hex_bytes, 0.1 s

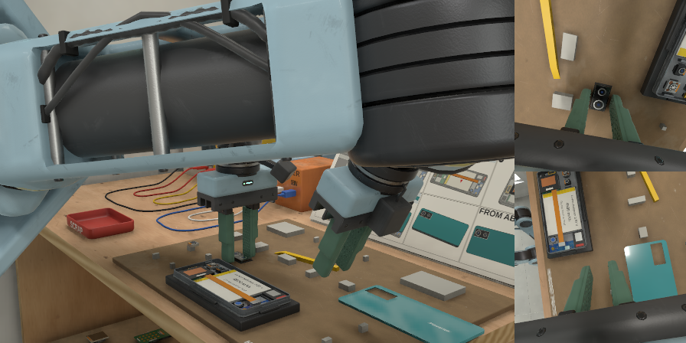R 86 241 648, -29 89 35, 78 1 63, 22. L -28 302 855, 0 100 0, -80 0 -60, 27. Base. Camera 1122, 0 21 98, 100 0 0

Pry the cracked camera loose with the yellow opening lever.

8BA8AA86C81A7F87D3CB980080978A7FB81D801B2E800800800
